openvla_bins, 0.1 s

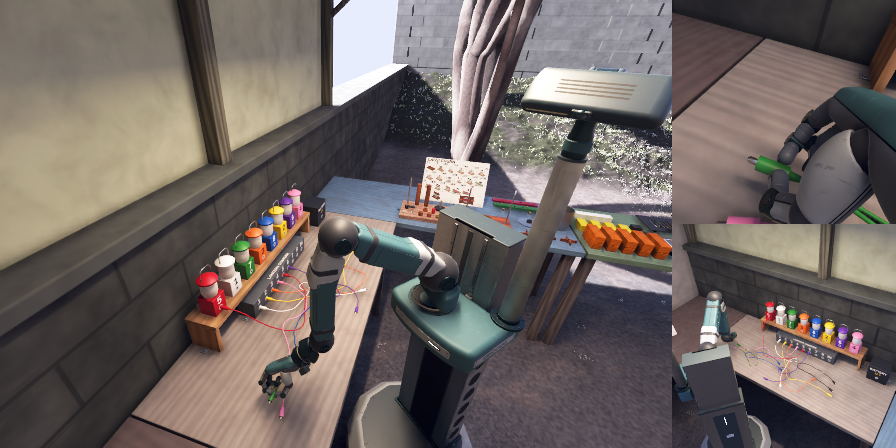R -192 522 968, -19 98 2, -94 -18 29, 1, tips 18 34 107, 19 57 108, 6 43 65. Base. Camera 1752, 2 -86 -51

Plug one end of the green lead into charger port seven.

123 115 112 125 128 129 0 128 128 128 128 128 128 128 128 128 128 128 128
